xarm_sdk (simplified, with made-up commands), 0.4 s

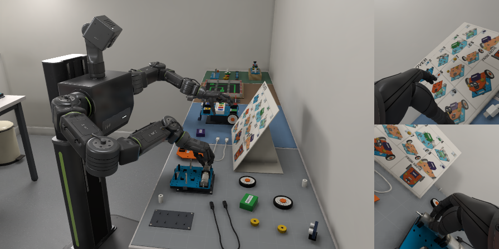R 531 -19 65, 26 8 -96, 92 27 27, 9, tips 13 29 105, 20 50 105, 6 52 106, -9 34 55, -18 33 50. L 468 382 143, 56 6 -83, -82 -10 -56, 81, tips 13 11 103, 20 -89 104, 5 -89 105, -9 -33 56, -18 -32 50. Base. Camera 889 -981 645, -38 84 -38, 91 40 -1
right.set_servo_cartesian([530.9, -18.7, 65.2, 164.0, 0.0, 106.1])
right.set_gripper_position(94)
right.move_thumb(12.8, 29.5, 104.7)
right.move_index(20.1, 49.6, 105.5)
right.move_middle(5.8, 52.4, 105.9)
right.move_ring(-8.6, 33.9, 55.3)
right.move_little(-18.2, 32.7, 49.9)
left.set_servo_cartesian([467.7, 382.4, 143.3, -145.7, -0.2, -83.2])
left.set_gripper_position(850)
left.move_thumb(12.7, 10.6, 103.2)
left.move_index(19.9, -88.9, 104.3)
left.move_middle(5.3, -89.5, 105.3)
left.move_ring(-8.6, -33.2, 56.1)
left.move_little(-17.7, -32.3, 50.1)
base.move(0.0, 0.0, 0.0)

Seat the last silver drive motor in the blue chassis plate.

right.set_servo_cartesian([530.9, -20.9, 47.8, 164.4, 0.0, 106.1])
right.set_gripper_position(0)
right.move_thumb(12.8, 29.8, 105.0)
right.move_index(19.3, 49.3, 105.6)
right.move_middle(4.9, 47.9, 105.1)
right.move_ring(-8.7, 33.8, 54.5)
right.move_little(-17.9, 32.8, 50.0)
left.set_servo_cartesian([468.0, 382.0, 143.5, -145.7, -0.1, -83.2])
left.move_thumb(12.6, 10.3, 103.3)
left.move_middle(4.8, -89.5, 105.3)
left.move_ring(-8.6, -33.3, 55.9)
left.move_little(-17.8, -32.2, 50.7)
